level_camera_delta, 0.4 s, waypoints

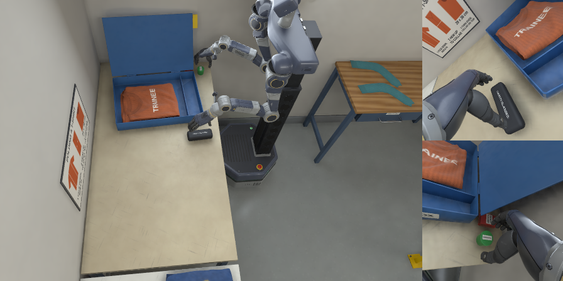R 100 1562 1578, 0 100 0, -96 1 29, 72, tips 15 4 124, 21 90 125, 4 90 125, -13 91 122, -28 92 108. L 88 1560 1087, 0 100 0, 98 0 19, 96, tips 15 12 123, 21 -105 125, 4 -106 125, -12 -106 122, -28 -104 102. Base. Camera 2462, 8 84 53, 100 -10 0

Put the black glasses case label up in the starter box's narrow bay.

R499503512501504500501t500500500i500500500m500500500r500500500l500501500 L503504499500499500500t500500500i500500500m500500500r500500500l500500500 B500500500
